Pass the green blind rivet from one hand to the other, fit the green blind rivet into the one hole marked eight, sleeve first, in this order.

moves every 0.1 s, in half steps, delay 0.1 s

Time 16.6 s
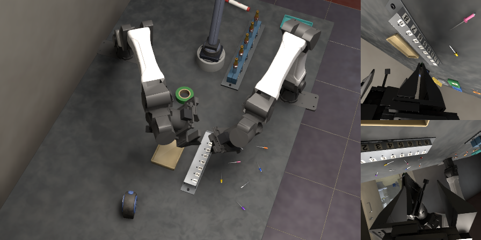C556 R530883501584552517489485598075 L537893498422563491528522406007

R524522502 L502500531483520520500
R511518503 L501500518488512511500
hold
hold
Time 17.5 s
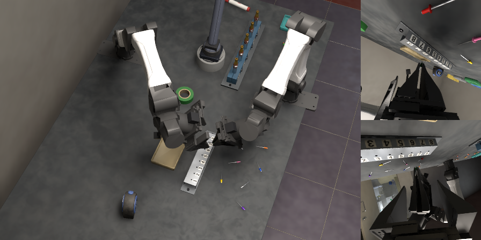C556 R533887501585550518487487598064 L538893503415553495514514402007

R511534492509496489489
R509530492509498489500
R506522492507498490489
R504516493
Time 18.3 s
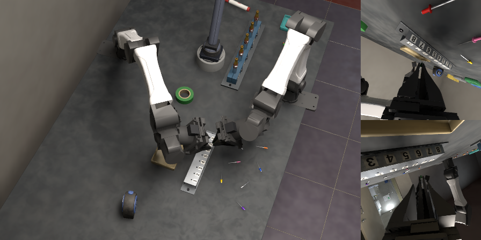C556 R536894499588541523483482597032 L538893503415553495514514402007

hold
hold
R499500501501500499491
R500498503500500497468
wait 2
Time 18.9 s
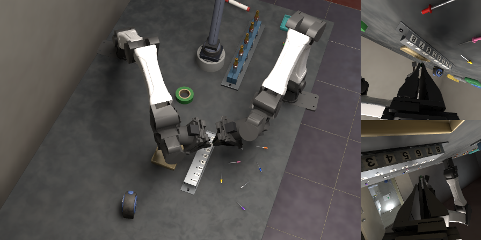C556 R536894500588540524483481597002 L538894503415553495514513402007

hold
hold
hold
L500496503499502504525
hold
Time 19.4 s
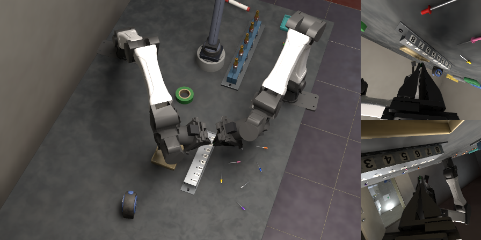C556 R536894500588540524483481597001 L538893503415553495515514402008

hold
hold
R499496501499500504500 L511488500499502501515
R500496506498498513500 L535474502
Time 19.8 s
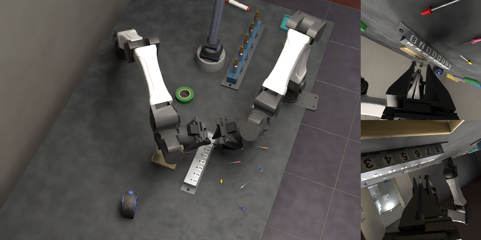C556 R536894500588541524482481597001 L539893503415552495514514402047

R498492513495498527500 L561464502499504496514
R504484524492498541500 L578460506497506491500
R507484533491500554500 L582462507497508489515
R506482535488502556500 L585468510499508490500
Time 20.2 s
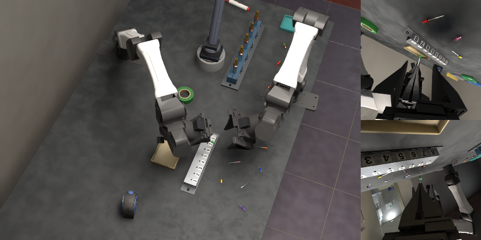C556 R536893504575562523487480597001 L552887504418557498511513401075

R505478534482506556500 L573474510500508492500
R502476534478508555500 L552478508500506494500
R502478534475510552500 L530482505
R501488533475512546500 L514488500497502500500
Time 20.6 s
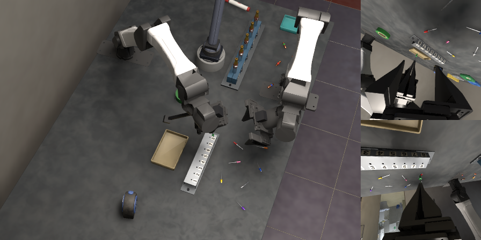C556 R538890510549587510496491600001 L563884506421561502508513401075

R500500525480512536500 L506492497
R498508516
R501508507
R500504503
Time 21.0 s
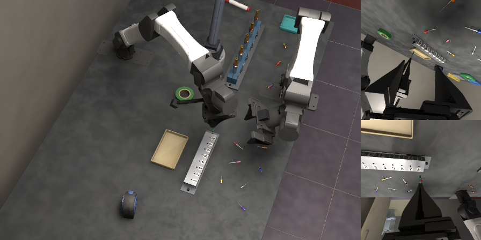C556 R538892513535594500502499600001 L564883506421561502507513401075

hold
hold
hold
R494502497
R490508496
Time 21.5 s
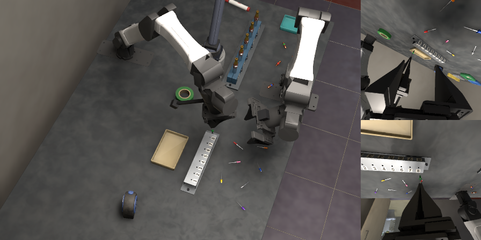C556 R537892513535594500502499600001 L564883506421561502507513401075

R490514496499500499500
R493516496
R494514497
R496510499
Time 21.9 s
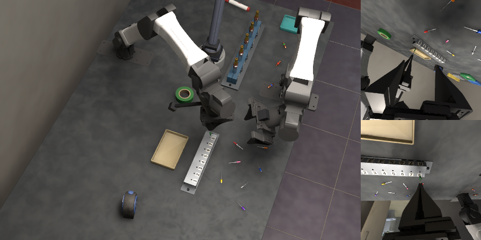C556 R536896512535594500502499600001 L564883506421561502507513401075

R497506500
R499504499
hold
hold
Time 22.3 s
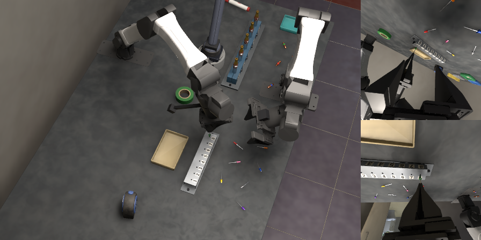C556 R536898513535594500502499600001 L564883506421561502507513401075

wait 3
R506496503499498499500
R508496506500496497500
R506500503501498499500
R503506503
R503508503501498501500
R503512503
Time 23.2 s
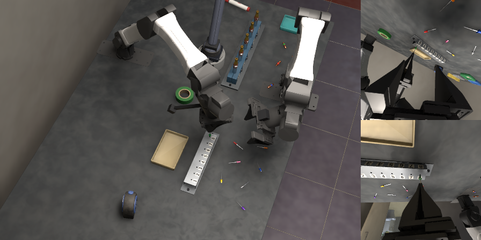C556 R536898513535594500501499600001 L564883506421561502507513401075

R501514504504500501500
R500516503
R504520504
R504526504
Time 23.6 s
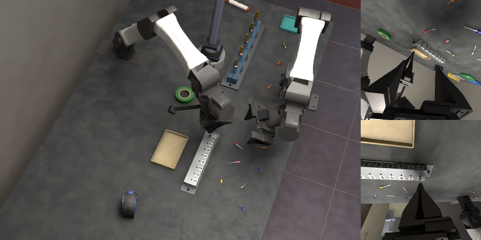C556 R536900513535594501501498600001 L564883506421561502507513401075

R501528501
R503524503
hold
hold
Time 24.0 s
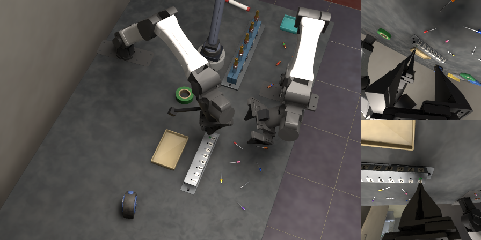C556 R537902513534594501501498600001 L564883506421561502507513401075

hold
R503520503501498501522
hold
hold
hold
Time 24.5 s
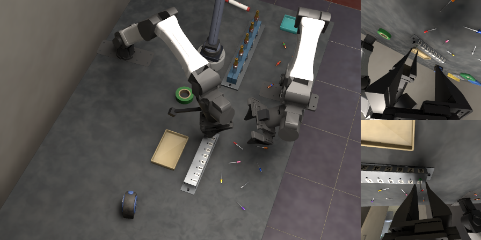C556 R537902513534594502501498600023 L564883506421561502507513401075

R500506503503500500507
R500492503
R497466506501500501508
R489438500
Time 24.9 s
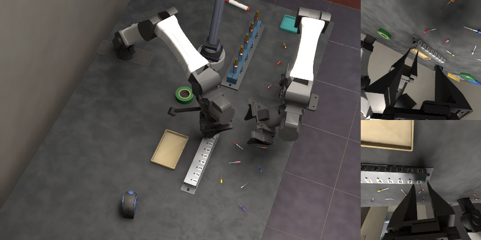C556 R536900513534594502501497600038 L564883506421561502507513401075

R476422498500498500507
R458414496
R453422495
R460442496
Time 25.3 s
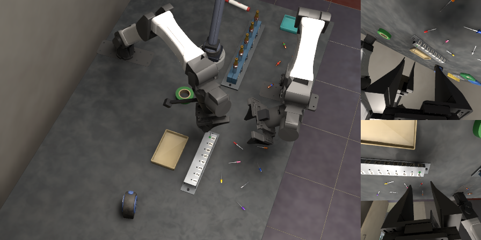C556 R530887513533594503501496600045 L564883506421561502507513401075

R479464498
R492480500
R497488500
R500490500497500497500
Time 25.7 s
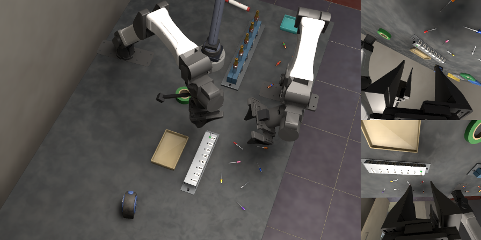C556 R527883513533594503501496600045 L564883506421561502507513401075

hold
hold
hold
hold
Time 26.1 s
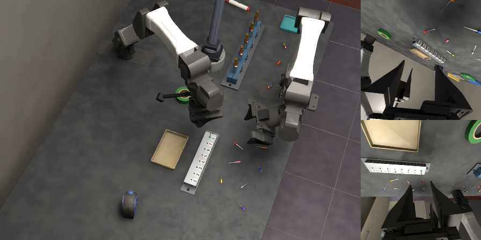C556 R527883513533594503501497600045 L564883506421561502507513401075

hold
hold
hold
hold
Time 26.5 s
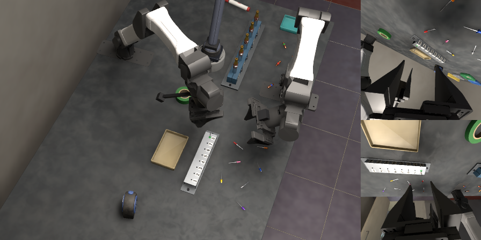C556 R527883513533594503501497600045 L564883506421561502507513401075

hold
hold
hold
hold
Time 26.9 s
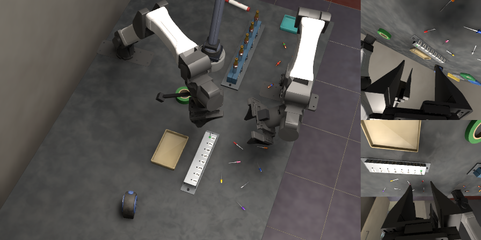C556 R527883513533594503501497600045 L564883506421561502507513401075

done
